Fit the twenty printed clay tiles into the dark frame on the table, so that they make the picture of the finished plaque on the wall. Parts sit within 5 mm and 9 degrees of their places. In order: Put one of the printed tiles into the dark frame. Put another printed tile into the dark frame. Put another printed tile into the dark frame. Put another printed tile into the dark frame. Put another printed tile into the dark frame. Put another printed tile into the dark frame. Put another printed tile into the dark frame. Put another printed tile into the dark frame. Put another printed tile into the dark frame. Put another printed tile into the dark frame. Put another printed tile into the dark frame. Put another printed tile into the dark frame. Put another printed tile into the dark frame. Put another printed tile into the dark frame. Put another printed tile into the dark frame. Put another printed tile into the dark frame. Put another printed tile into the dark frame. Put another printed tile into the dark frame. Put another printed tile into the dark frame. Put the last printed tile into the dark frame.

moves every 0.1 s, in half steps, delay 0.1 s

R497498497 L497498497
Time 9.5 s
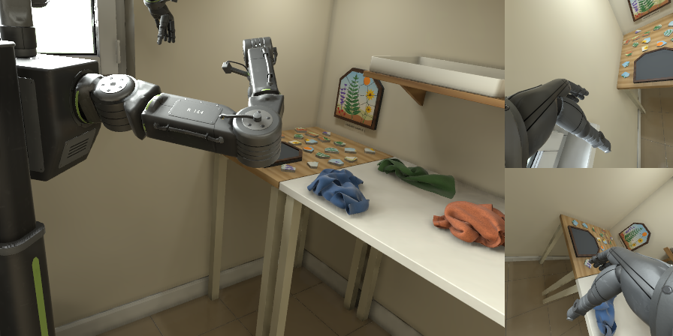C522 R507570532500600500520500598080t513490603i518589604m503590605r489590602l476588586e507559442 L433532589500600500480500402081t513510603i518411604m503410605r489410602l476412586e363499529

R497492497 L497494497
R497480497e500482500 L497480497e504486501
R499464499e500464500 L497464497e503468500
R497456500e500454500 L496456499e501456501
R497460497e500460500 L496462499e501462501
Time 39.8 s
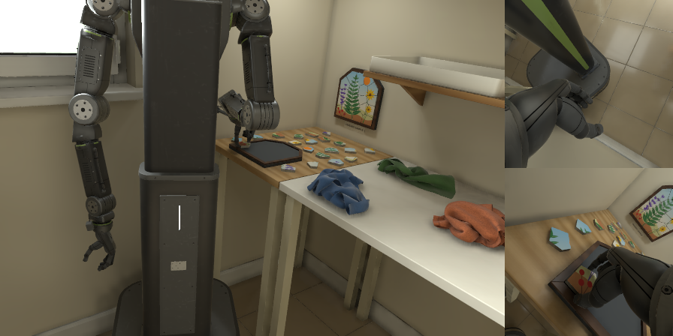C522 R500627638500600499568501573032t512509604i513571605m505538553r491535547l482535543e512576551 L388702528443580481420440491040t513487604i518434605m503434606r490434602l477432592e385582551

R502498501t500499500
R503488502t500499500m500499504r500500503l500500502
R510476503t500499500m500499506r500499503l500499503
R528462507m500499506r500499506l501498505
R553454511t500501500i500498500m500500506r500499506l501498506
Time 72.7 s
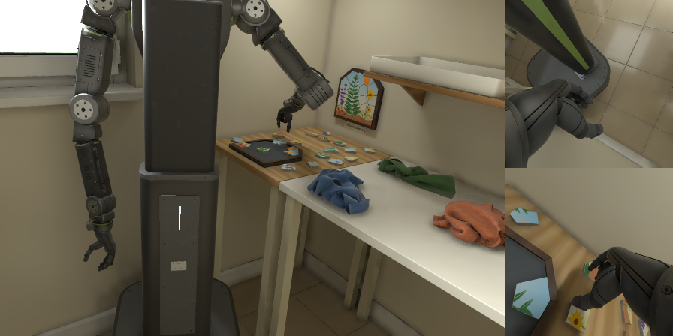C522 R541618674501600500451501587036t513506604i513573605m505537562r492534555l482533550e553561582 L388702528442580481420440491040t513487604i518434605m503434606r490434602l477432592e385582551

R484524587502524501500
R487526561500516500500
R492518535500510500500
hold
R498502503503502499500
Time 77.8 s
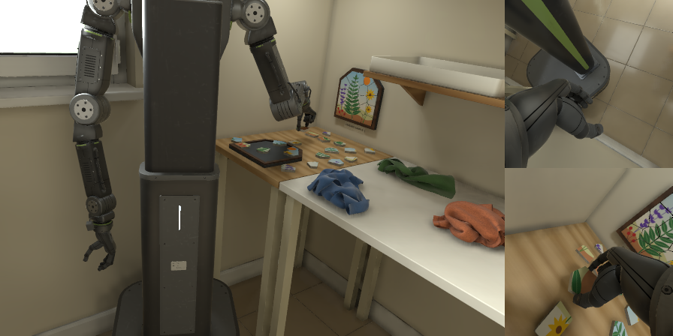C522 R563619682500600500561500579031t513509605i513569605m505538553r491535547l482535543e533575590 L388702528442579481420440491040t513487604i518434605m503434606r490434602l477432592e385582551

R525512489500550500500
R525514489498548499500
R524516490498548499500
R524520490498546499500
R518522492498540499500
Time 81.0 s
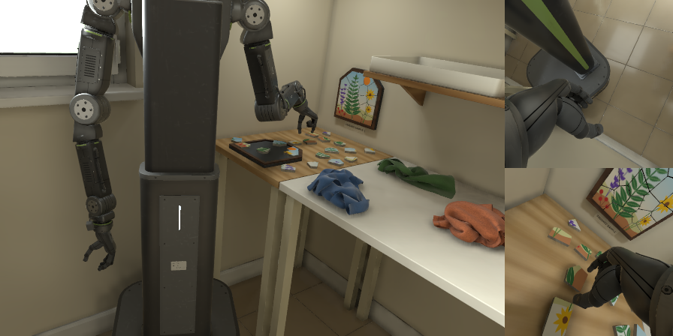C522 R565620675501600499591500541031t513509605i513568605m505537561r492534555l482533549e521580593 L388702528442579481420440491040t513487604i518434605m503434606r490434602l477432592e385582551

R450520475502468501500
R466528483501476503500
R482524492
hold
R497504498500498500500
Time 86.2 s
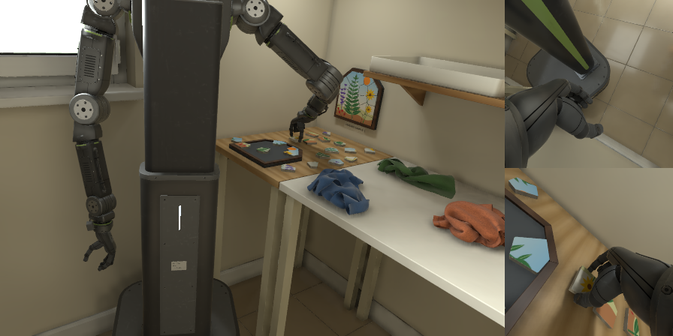C522 R555627669500600500447500585028t513511604i513565605m505538553r491535547l482535543e561552584 L388702528442579481420440491040t513487604i518434605m503434606r490434602l477432592e385582551

R498498499500498500500
hold
hold
hold
R497504501
R496508503499502502500
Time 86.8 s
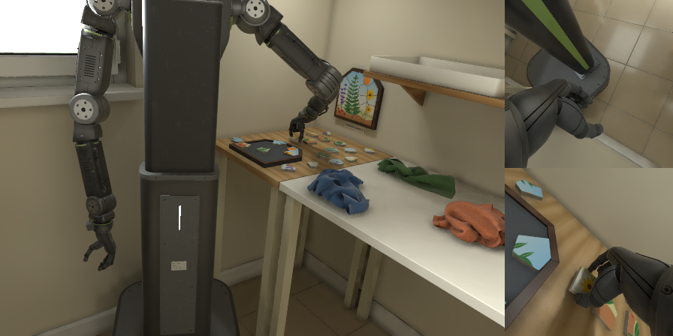C522 R555627669500600500445500583028t513511604i513565605m505538553r491535547l482535543e561552585 L388702528442579481420440491040t513487604i518434605m503434606r490434602l477432592e385582551

R496514503
R497516501
R498516499
R498512499
R498508499
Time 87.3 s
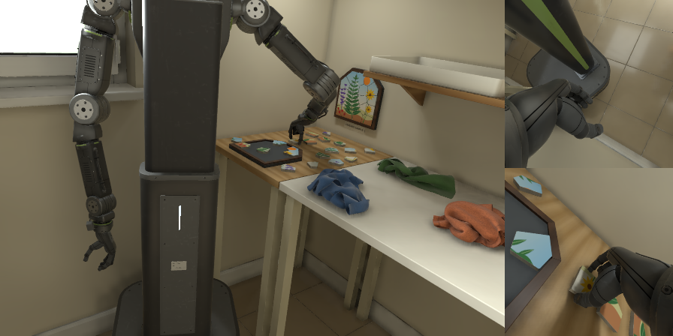C522 R555630670499600500445500584028t513511604i513565605m505538553r491535547l482535543e560554586 L388702528442579481420440491040t513487604i518434605m503434606r490434602l477432592e385582551

Rt501507499i500493499
R498502499t500502500i500498500
Rt500499500i500501500
Rt500499500
Rt500498500i500502500
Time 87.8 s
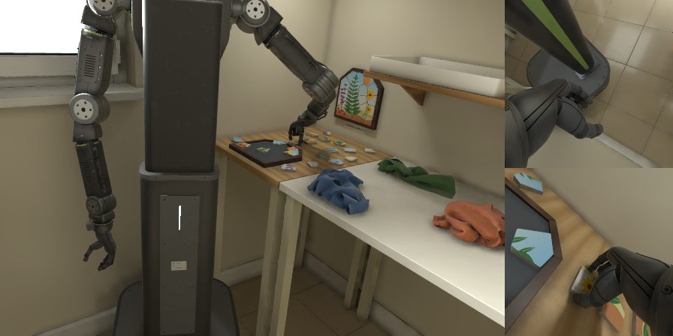C522 R555632670499600500445500584030t513509604i513567605m505538553r491535547l482535543e559555587 L388702528442579481420440491040t513487604i518434605m503434606r490434602l477432592e385582551

hold
R498496499
R500488500t500501500i500501500m500499503r500500502l500500501
R502474501i500501500m500499506r500499503l500498505
R507456504m500499506r501498504l500499503
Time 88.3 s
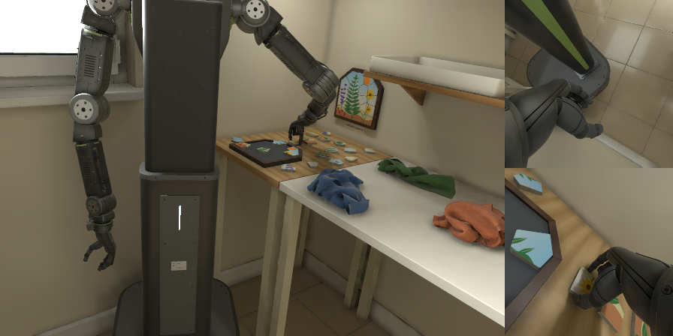C522 R555631670499600500446500584032t513508604i512569605m505537555r491535548l482535544e559555586 L388702528442579481420440491040t513487604i518434605m503434606r490434602l477432592e385582551

R517442510501502498500t500499500i500503500m500500505r500499504
R540438522501506498500m500500504r500500503l500500501
R560446531r500500503
R572470540500506500500l500500501
R570496539r500500502l501500501
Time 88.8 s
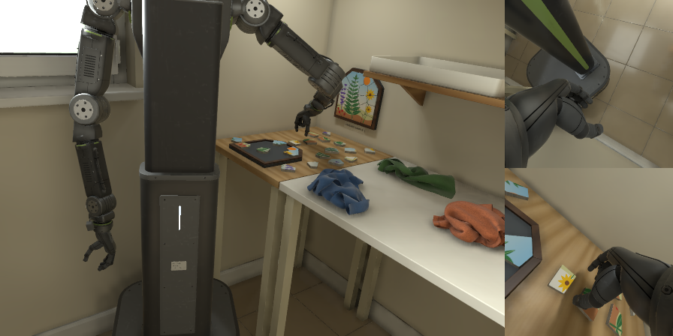C522 R561621673500600500447500585033t513508604i512571605m505536562r492534553l481533547e563550587 L388702528442579481420440491040t513487604i518434605m503434606r490434602l477432592e385582551

R552516529l501499503
R531524517
R514520508
hold
hold
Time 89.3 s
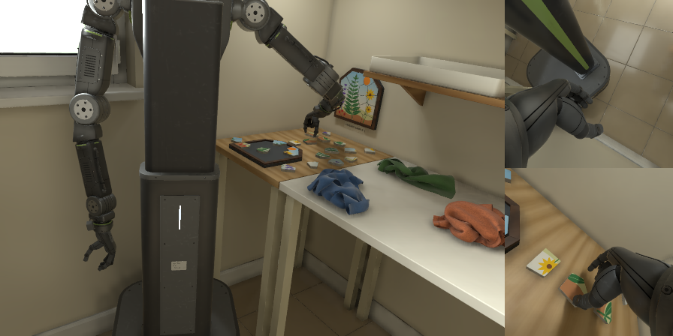C522 R572623679499600500449500586034t513507604i512572605m505536562r492534555l482532550e560552596 L388702528442579481420440491040t513487604i518434605m503434606r490434602l477432592e385582551

hold
hold
R498512499498502499500
R498526499
R498536499
R498536499
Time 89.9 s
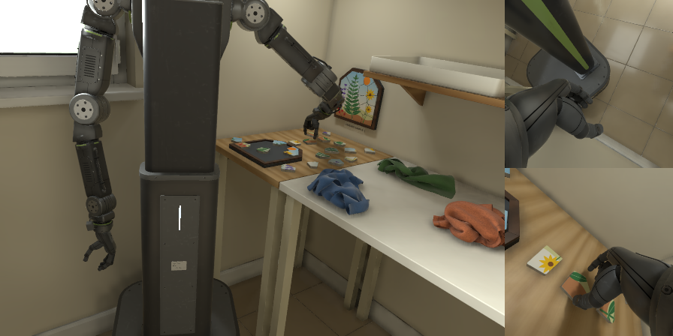C522 R572626678500600499449501586034t513507604i512572605m505536562r492534555l482532550e559553598 L388702528442579481420440491040t513487604i518434605m503434606r490434602l477432592e385582551

R497530498
R498520499
R499512497501500498500
hold
hold
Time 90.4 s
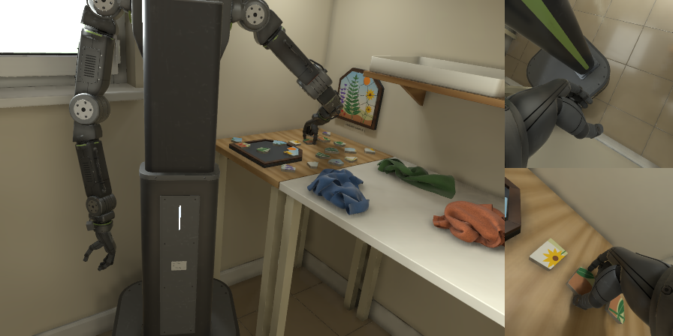C522 R572631679500600499449500586034t513507604i512572605m505536562r492534555l482532550e556556601 L388702528442579481420440491040t513487604i518434605m503434606r490434602l477432592e385582551

Rt500503500i500497500
Rt500505500i500495500
Rt500505500i500495500
Rt499501500i500499500
Rt500505500i501495500m500500499l500500499
Rt500509499i501491499m500500497r500500497l500500498
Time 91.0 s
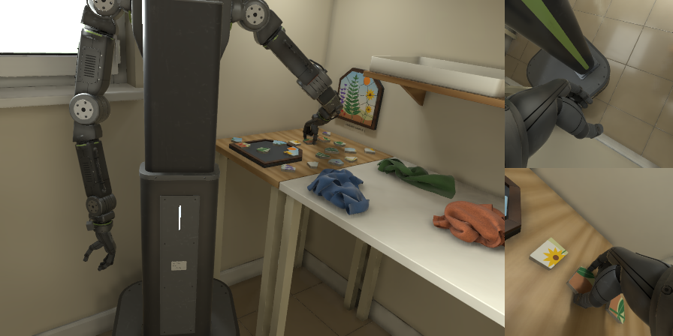C522 R572631678500600500449500586030t513510605i512569605m505536562r492534555l482532550e556556600 L388702528442579481420440491040t513487604i518434605m503434606r490434602l477432592e385582551

R498496499l501500498
R497488498500504500500t501510499i501490499m500500497l501500498
R496478495500508500500m500500497r500500498l501500498
R491470491500516500500r500500498
R487466486500524500500i500491499m500500497r500500498l500500498e533472449
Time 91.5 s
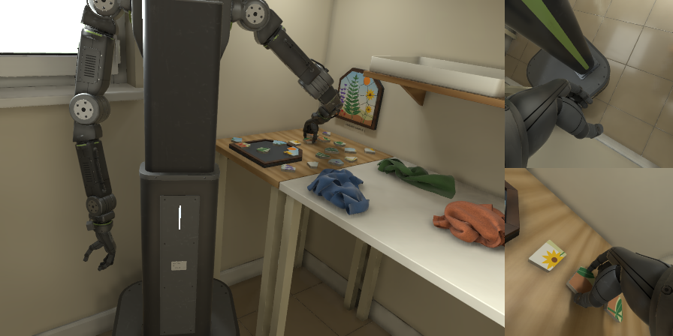C522 R572629678500600499452501588029t513511604i513568605m505536557r492534552l483533547e557555599 L388702528442579481420440491040t513487604i518434605m503434606r490434602l477432592e385582551

R481464480500534500500
R475466475500540500500m500500498r500500498l500500498
R472470473502544501500
R468474471502546501500m500501498r500501498l500501499
R465478472501548503500
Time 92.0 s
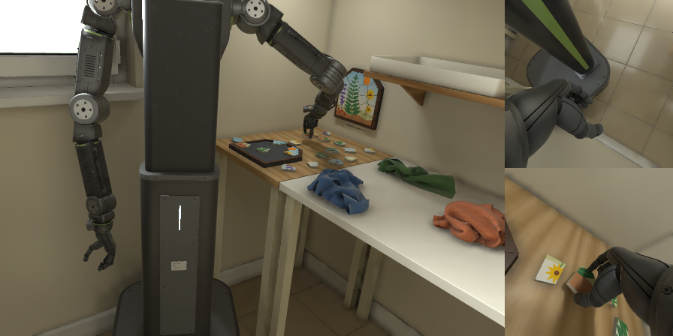C522 R568623674501600499476501597029t513511604i512568605m505537554r492534549l482533544e564548587 L388702528442579481420440491040t513487604i518434605m503434606r490434602l477432592e385582551

R464480471501548503500e489516441
R466482470502548501500
R467482468502548501500r500501499l500501499
R468484466500550500500
R468486464500550500500
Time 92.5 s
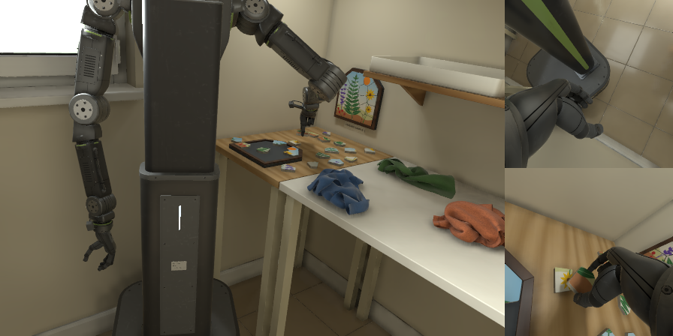C522 R561619668500600500510500600029t513511604i512568605m505538553r492535548l482534543e562551575 L388702528442579481420440491040t513487604i518434605m503434606r490434602l477432592e384582551

R466488463501550498500
R462490461501550498500
R459490459501548498500
R455492454498548499500
R447492448498548499500
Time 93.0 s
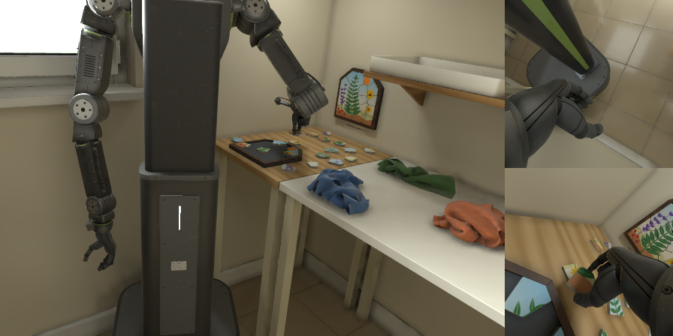C522 R554617659500600500544500590029t513511604i512568605m505538553r492535547l482534543e548563564 L388702528442579481420440491040t513487604i518434605m503434606r490434602l477432592e384582551

R438494438498546499500
R426494427500540500500
R415498414500532500500
R407502405500520500500e435490420
R402506400e464468416
